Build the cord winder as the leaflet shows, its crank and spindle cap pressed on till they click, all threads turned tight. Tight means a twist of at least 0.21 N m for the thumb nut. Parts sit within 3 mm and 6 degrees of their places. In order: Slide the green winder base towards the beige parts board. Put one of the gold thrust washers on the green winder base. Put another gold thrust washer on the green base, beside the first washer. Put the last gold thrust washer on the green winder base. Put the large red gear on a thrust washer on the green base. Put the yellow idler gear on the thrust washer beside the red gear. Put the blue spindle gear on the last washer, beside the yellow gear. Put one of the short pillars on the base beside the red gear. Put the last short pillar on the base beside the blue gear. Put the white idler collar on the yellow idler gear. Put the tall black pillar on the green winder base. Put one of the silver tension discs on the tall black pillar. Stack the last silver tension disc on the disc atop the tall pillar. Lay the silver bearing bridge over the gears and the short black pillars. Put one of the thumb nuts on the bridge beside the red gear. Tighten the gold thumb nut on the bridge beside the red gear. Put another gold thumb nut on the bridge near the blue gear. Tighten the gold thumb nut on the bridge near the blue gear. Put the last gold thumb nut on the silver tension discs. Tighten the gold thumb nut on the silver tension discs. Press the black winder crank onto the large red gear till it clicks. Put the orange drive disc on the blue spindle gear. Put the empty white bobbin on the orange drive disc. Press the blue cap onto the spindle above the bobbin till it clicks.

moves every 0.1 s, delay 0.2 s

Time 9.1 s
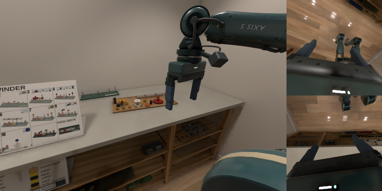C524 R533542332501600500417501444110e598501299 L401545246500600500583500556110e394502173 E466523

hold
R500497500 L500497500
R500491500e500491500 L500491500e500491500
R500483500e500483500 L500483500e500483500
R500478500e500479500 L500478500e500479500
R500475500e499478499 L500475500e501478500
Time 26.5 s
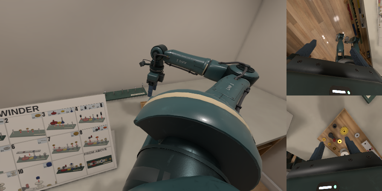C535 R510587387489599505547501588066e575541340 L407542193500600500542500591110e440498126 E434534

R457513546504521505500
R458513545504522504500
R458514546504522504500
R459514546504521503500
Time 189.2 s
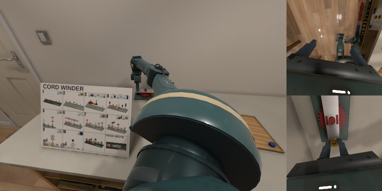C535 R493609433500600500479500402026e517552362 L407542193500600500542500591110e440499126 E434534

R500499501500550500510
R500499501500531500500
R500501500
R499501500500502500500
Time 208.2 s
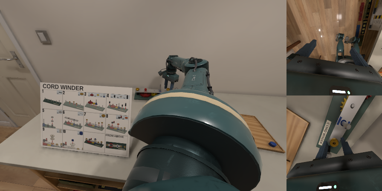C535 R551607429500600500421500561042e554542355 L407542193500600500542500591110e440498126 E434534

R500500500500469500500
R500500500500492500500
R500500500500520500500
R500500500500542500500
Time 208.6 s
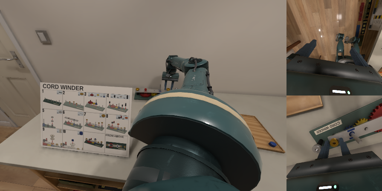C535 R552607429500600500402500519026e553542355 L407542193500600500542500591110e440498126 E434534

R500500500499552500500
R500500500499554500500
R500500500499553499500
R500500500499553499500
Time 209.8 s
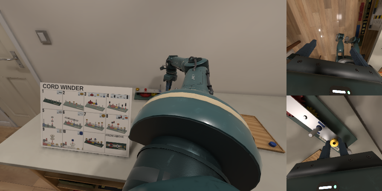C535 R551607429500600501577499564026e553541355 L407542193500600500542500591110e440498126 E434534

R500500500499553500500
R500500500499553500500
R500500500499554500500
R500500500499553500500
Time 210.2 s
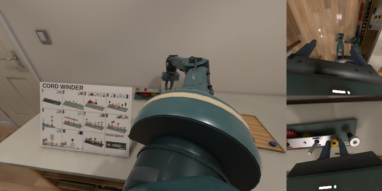C535 R552606429500600501599500487026e553541355 L407541193500600500542499591110e440498127 E434534

R500500500499553500500
R500500500499553500500
R500500500499554500500
R500500500499554499500
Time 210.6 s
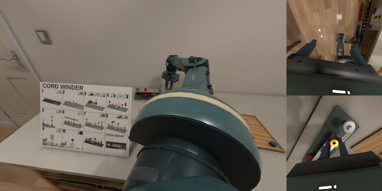C534 R551606429500600501558501419026e553541355 L407541193500600500542500591110e440498127 E434534

R500500500499553499500
R500500500499553500500
R500500500499553500500
R500500500498554500500
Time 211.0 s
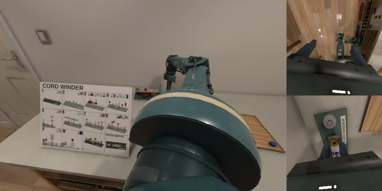C534 R551606429500600501480501402026e553540355 L407541193500600500542500591110e440498127 E434534

R500500500498554500500
R500500500499550500510e501503500 Le500499500
R500500500499531500500
R499501499499511500500
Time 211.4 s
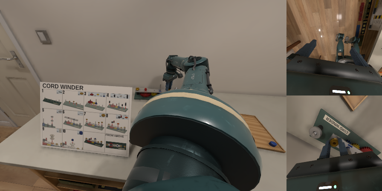C535 R552606429501600501415501447026e553541355 L407541193500600500542500591110e440498127 E434534

R500502499500502500500
hold
hold
hold
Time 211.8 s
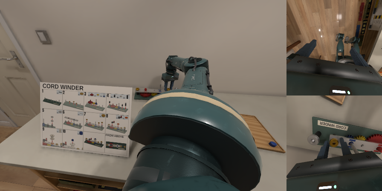C535 R552607429500600500407500464036e553541355 L407541193500600500542500591110e440498126 E434534

hold
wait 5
R500501500500477500500
R500501500500455500500
R500500500501447500500
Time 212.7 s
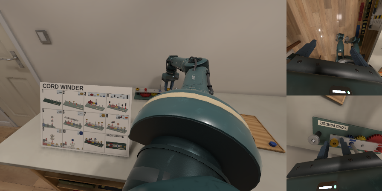C535 R552607429500600500413500451036e553541355 L407541193500600500542500591110e440498127 E434534

R500499500501447501500
R500499500500447501500
R500500500501447500500
R500501500501447500500
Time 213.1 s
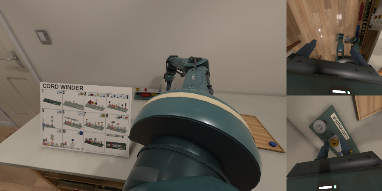C534 R551607429500600500476500403036e553541355 L407541193500600500542500591110e440498127 E434534

R500500500501446500500
R499500500501446500500
R500500500501447500500
R501500500500447501500
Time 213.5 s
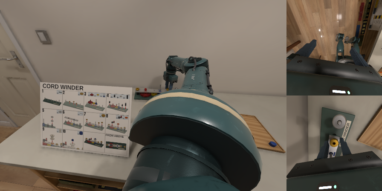C535 R551607429500600500554500416036e553541355 L407541193500600500542500591110e440498126 E434534

R501500500500448501500
R499500500501447500500
R500499500501446500500
R500499500501447501500
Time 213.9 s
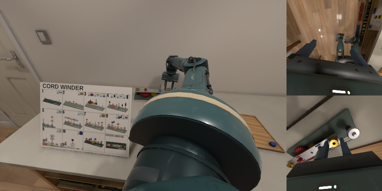C535 R551607429500600500600500493036e553541355 L407541193500600500542500591110e440498126 E434534

R500500500501447501500
R500500500501447500500e501504500 Le500499500
R500500500501447500500
R499500501501445500500
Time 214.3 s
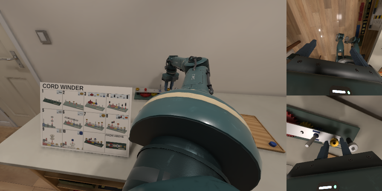C535 R551607429500600500575500566036e554541355 L407542193500600500542500591110e440498127 E434534

R501501500500446500500
R500500500500446500500
R500500500501446500500
R500500500501447501500
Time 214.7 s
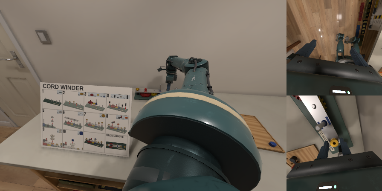C535 R551608429500600500511500599036e553542355 L407542193500600500542500591110e440498126 E434534

R500500500500447501500
R500500500500446500500
R500500500501447500500
R500500500501448500500
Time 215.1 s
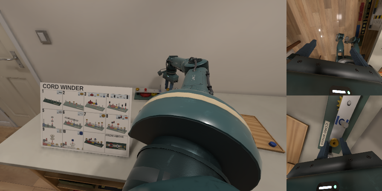C535 R552607429500600500434500575036e553542355 L407542193500600500542500591110e440498126 E434534

R500500500500450500480
R500500500500468500500
R500500500500492500500
R500500500500520500500
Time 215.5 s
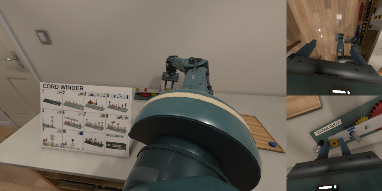C535 R552607429500600500402500518027e553542355 L407542193500600500542500591110e440498126 E434534

R500500500500543500500
R500500500499552500500
R500500500499553500500
R500500500499554500500
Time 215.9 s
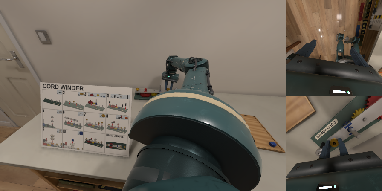C535 R551607429500600500431500572026e553541355 L407542193500600500542500591110e440498126 E434534

R500500500499553499500
R500500500499553499500
R500500500499553500500e502502500
R500500499499553500500
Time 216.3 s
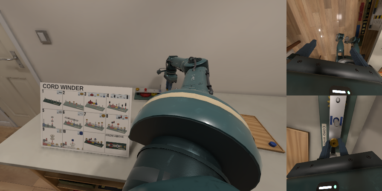C534 R551607429500600501505499600026e553541355 L407542193500600500542500591110e440498127 E434534

R500500499499554500500
R500500499499553500500
R500500499498554500500
R500500499498553500500
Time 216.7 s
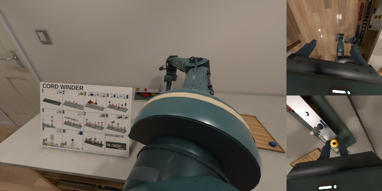C535 R552607429500600501570499571026e554541355 L407541193500600500542500591110e440498127 E434534

R500500499499553500500
R500500499499553500500
R500500499499554500500
R500500499499553500500
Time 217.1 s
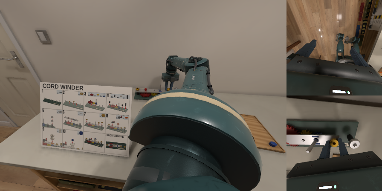C535 R552607429500600501599500487026e553541355 L407541193500600500542500591110e440498126 E434534

R500500499499553500500
R500500499498553500500
R500500499498553500500
R500499499499553500500e501503500 Le500499500
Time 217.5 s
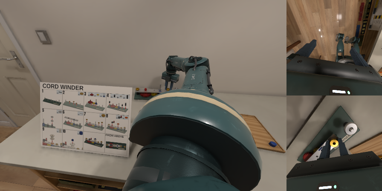C535 R551607429500600501566500425026e553540355 L407541193500600500542500591110e440498126 E434534

R500499499499553500500
R500499499499554500500
R500500499498554499500
R500499499498553500500
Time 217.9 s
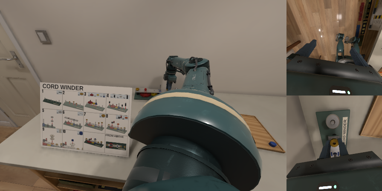C535 R552608429500600501480501402026e554541355 L407542193500600500542500591110e440498126 E434534

R500500499499553500500
R500500499499553500500
R500500499498550500510
R500500499499531500500
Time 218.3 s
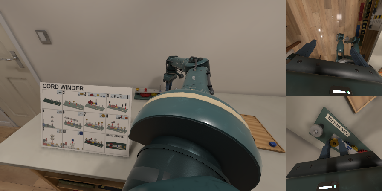C535 R552607429500600501421501439026e554541355 L407542193500600500542500591110e440498126 E434534

R500500500499511501500
R500500500
R499501500500500500500
hold
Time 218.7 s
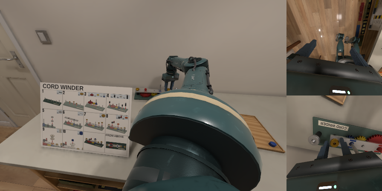C535 R552607429500600500407500464036e553541355 L407542193500600500542500591110e440498127 E434534

hold
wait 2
R500500500500477500500
R500500500501454501500
R499500500501447501500
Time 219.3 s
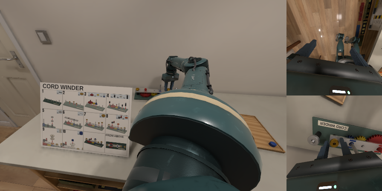C535 R552608429500600500413500451036e553541355 L407542193500600500542500591110e440498127 E434534

R500500500501447500500
R500500500501447500500
R500500500501447500500
R500500500500447500500
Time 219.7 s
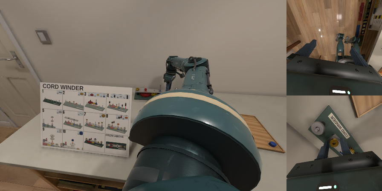C535 R551608429500600501466500406036e553541355 L407542193500600500542500591110e440498127 E434534

R500500500500447500500
R500500500501447501500
R500499500501447501500
R500500500501447500500
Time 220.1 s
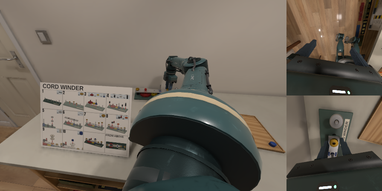C535 R551607429500600500555500416036e553541355 L407542193500600500542500591110e440498126 E434534

R500500500501447500500
R500500500501447501500
R500500500501446501500
R500500500501447500500
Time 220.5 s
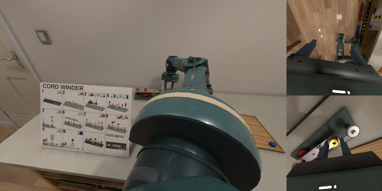C535 R551607429500600500596500473036e553541355 L407542193500600500542500591110e440498126 E434534

R500500500500447500500
R500500500500447501500
R500500501501447501500
R501500501501447500500
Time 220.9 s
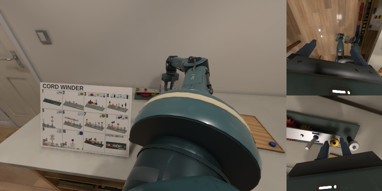C535 R551607429500600500586500552036e553541355 L407542193500600500542500591110e440498127 E434534

R500500500501447500500e502503499 Le500500500
R500500500501447501500
R500499500501447501500
R500500500500447500500
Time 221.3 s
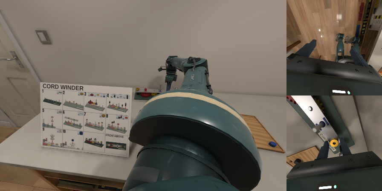C535 R551608429500600500521500598036e553542355 L407542193500600500542500591110e440498126 E434534

R499500500500447500500
R500500500501446500500
R501500500501446501500
R500500500500447501500
